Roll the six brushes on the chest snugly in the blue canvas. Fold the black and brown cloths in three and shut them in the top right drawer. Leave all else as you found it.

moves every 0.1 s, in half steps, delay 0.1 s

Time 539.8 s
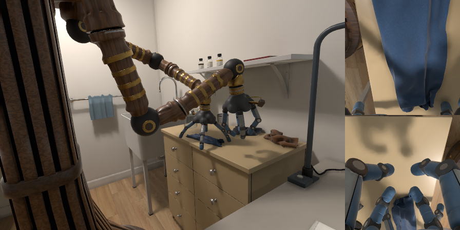C510 R575559440515599509404512527048t500466678i534500679m500534678r466500679e473532407 L541584492495600505526497596195t500637659i638500662m500362662r363500662e475462546

hold
L498498499
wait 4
L498498501
hold
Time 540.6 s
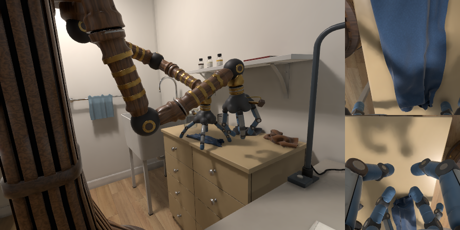C510 R575559440515599509404512527048t500466678i534500679m500534678r466500679e473532407 L541584492495600505526497596195t500637659i638500662m500362662r363500662e475462546

hold
hold
L496488499
L496476499
L494468500
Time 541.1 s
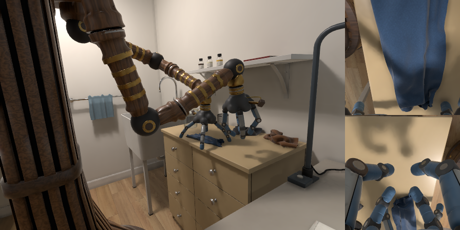C510 R575559440515599509404512527048t500466678i534500679m500534678r466500679e473532407 L541582492495600505526497596195t500637659i638500662m500362662r363500662e475460547

L487468500
L472474502e492480519
L457484504
L455492504
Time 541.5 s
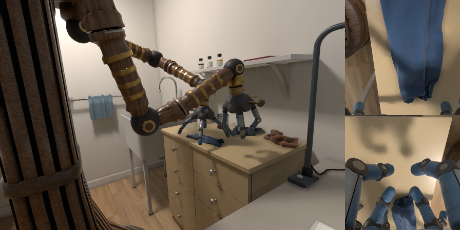C510 R575559440515599509404512527048t500466678i534500679m500534678r466500679e473532407 L537576492495600505526496596195t500637659i638500662m500362662r363500662e472456552

L464498502
L479514502
L488530499
L494536498
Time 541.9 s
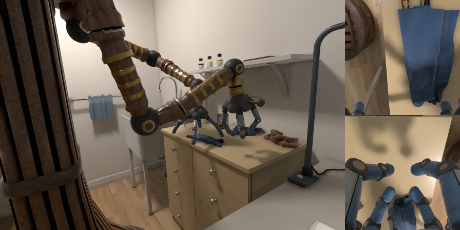C510 R575559440515599509404512527048t500466678i534500679m500534678r466500679e473532407 L531578493495600505526497596195t500637659i638500662m500362662r363500662e470458554

L496530499
L498516501
hold
L498498499
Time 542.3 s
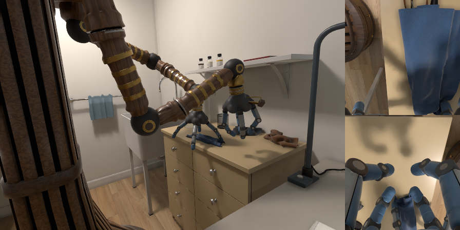C510 R575559440515599509404512527048t500466678i534500679m500534678r466500679e473532407 L530584493495600505526497596195t500637659i638500662m500362662r363500662e469461553

L501498498
L504500499
L507500498
L507498498
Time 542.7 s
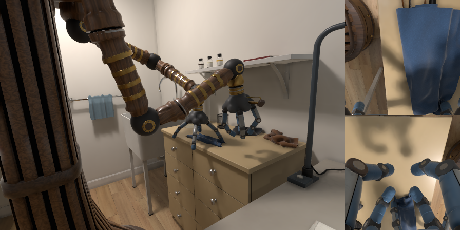C510 R575559440515599509404512527048t500466678i534500679m500534678r466500679e473532407 L532584493495600505526497596195t500637659i638500662m500362662r363500662e470461552

L507498498
L508498500e512498489
L508498500
L508498500
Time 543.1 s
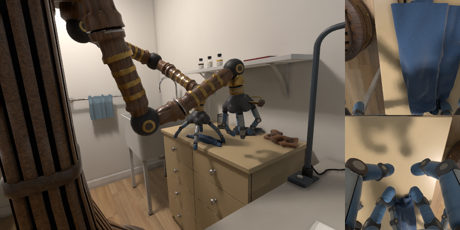C510 R575559440515599509404512527048t500466678i534500679m500534678r466500679e473532407 L534584493495600505526497596195t500637659i638500662m500362662r363500662e471461551

L509498498
L509498498
L509498498
L509498498
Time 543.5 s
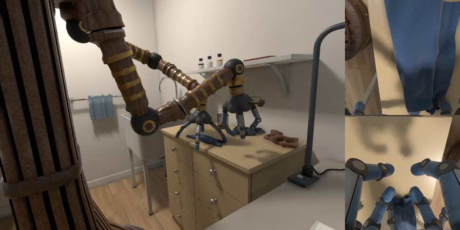C510 R575559440515599509404512527048t500466678i534500679m500534678r466500679e473532407 L536584493495600505526497596195t500637659i638500662m500362662r363500662e472461550

L509498498
L509498498
L508498500
L508500500
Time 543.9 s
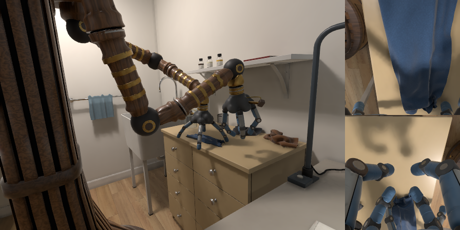C510 R575559440515599509404512527048t500466678i534500679m500534678r466500679e473532407 L539584493495600505526497596195t500637659i638500662m500362662r363500662e473461548

L506500500
L502498499
L502498499
hold
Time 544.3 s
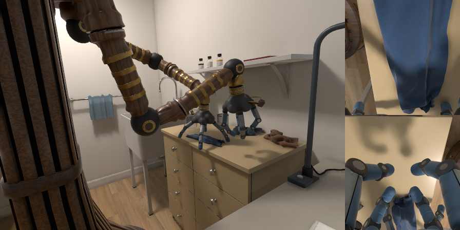C510 R575559440515599509404512527048t500466678i534500679m500534678r466500679e473532407 L540584493495600505526497596195t500637659i638500662m500362662r363500662e474462547

hold
hold
L496486499
L495474496
L491472489494500498500
